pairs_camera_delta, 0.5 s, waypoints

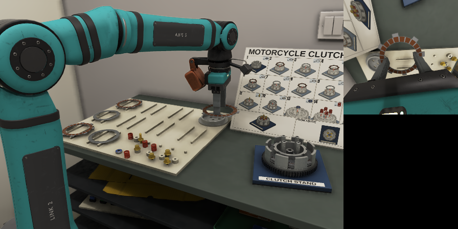R 154 -23 948, 6 92 38, -37 37 -85, 65. Camera 1312, -6 -93 -37

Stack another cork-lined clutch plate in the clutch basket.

position x=+97 y=+35 z=-116 rotation rx=-0.7 ry=-3.7 rz=-1.8 grip=+3
